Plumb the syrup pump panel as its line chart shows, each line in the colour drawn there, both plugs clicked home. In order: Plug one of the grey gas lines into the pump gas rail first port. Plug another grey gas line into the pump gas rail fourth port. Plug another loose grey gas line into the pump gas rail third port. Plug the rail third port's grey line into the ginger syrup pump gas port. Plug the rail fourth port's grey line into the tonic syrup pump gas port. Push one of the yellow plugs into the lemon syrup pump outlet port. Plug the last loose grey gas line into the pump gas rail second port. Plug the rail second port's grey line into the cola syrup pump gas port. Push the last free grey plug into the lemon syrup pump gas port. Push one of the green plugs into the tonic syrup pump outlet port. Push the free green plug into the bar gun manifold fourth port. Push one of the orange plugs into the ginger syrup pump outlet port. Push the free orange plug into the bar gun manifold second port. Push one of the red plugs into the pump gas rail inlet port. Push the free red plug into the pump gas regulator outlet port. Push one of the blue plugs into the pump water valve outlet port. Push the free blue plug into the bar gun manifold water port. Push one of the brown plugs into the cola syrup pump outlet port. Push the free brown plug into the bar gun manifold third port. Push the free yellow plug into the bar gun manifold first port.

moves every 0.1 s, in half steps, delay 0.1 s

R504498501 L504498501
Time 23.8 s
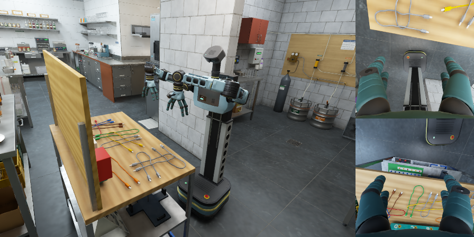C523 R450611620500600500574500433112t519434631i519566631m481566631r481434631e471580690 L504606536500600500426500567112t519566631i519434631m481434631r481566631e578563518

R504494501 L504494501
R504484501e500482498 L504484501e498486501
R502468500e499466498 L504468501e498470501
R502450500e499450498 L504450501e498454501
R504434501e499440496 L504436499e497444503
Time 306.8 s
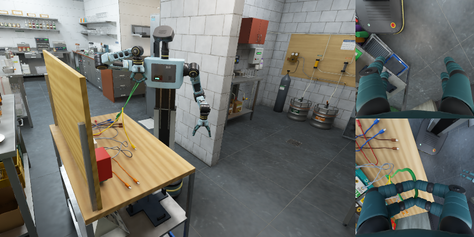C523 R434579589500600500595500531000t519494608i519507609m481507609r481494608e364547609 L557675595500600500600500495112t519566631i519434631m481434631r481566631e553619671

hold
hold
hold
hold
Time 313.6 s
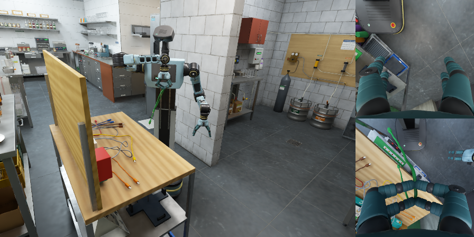C523 R479589594500600500599500488000t519494609i519507609m481507609r481494608e403541587 L557675595500600500600500495112t519566631i519434631m481434631r481566631e553619671

hold
R497498503
hold
hold
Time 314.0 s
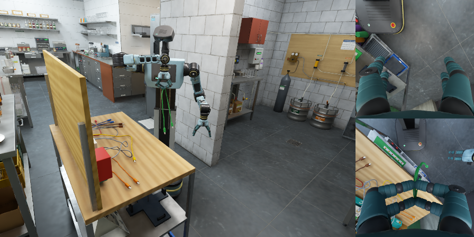C523 R479589594500600500599500488000t519494609i519507609m481507609r481494608e403541587 L557675595500600500600500495112t519566631i519434631m481434631r481566631e553619671

hold
hold
hold
hold
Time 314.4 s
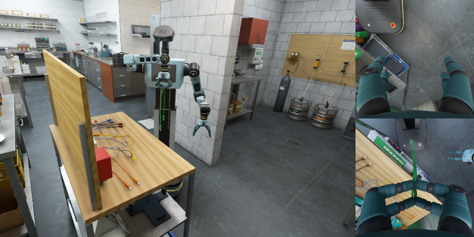C523 R479589594500600500599500488000t519494609i519507609m481507609r481494608e403541587 L557675595500600500600500495112t519566631i519434631m481434631r481566631e553619671

hold
hold
hold
hold
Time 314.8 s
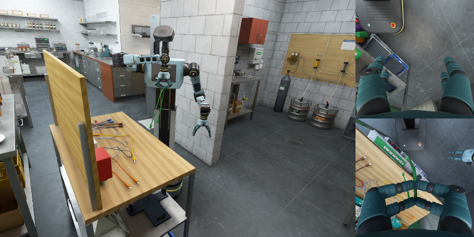C523 R478589594500600500599500488000t519494609i519507609m481507609r481494608e403541587 L557675595500600500600500495112t519566631i519434631m481434631r481566631e553619671

hold
hold
hold
hold
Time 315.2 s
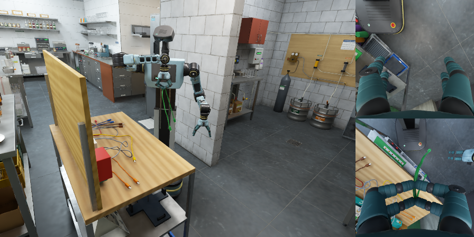C523 R479589594500600500599500488000t519494609i519507609m481507609r481494608e403541587 L557675595500600500600500495112t519566631i519434631m481434631r481566631e553619671

hold
hold
hold
hold
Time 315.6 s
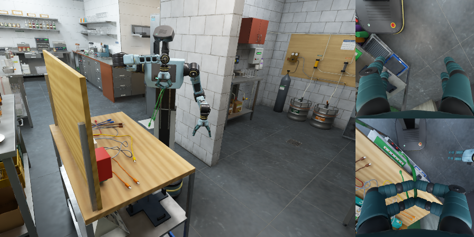C523 R479589594500600500599500488000t519494609i519507609m481507609r481494608e403541587 L557675595500600500600500495112t519566631i519434631m481434631r481566631e553619671

hold
hold
hold
hold
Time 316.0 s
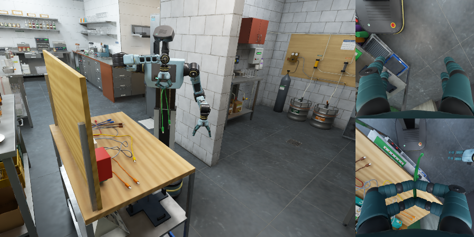C523 R479589594500600500599500488000t519494609i519507609m481507609r481494608e403541587 L557675595500600500600500495112t519566631i519434631m481434631r481566631e553619671

hold
hold
hold
hold
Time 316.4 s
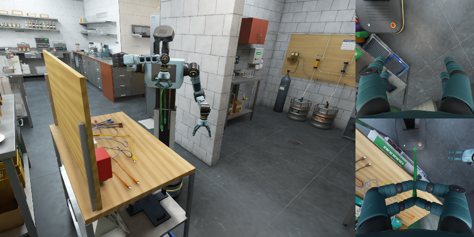C523 R479589594500600500599500488000t519494609i519507609m481507609r481494608e403541587 L557675595500600500600500495112t519566631i519434631m481434631r481566631e553619671

hold
hold
hold
hold
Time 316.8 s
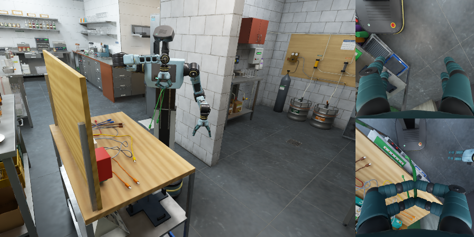C523 R478589594500600500599500488000t519494609i519507609m481507609r481494608e403541587 L557675595500600500600500495112t519566631i519434631m481434631r481566631e553619671

hold
hold
hold
hold
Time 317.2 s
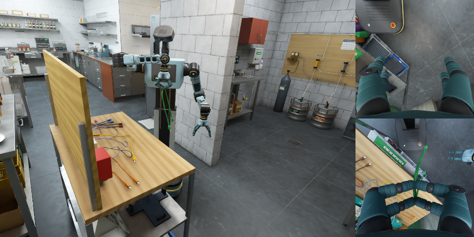C523 R479589594500600500599500488000t519494609i519507609m481507609r481494608e403541587 L557675595500600500600500495112t519566631i519434631m481434631r481566631e553619671

hold
hold
hold
hold
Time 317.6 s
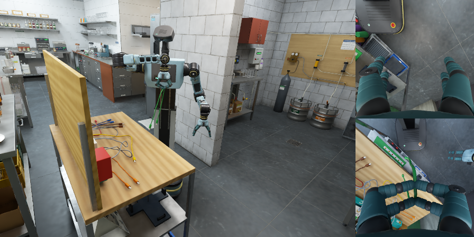C523 R479589594500600500599500488000t519494609i519507609m481507609r481494608e403541587 L557675595500600500600500495112t519566631i519434631m481434631r481566631e553619671

hold
hold
hold
hold
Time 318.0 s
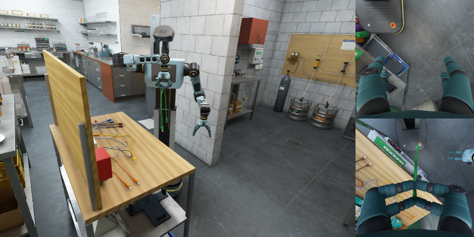C523 R479589594500600500599500488000t519494609i519507609m481507609r481494608e403541587 L557675595500600500600500495112t519566631i519434631m481434631r481566631e553619671

hold
hold
hold
hold
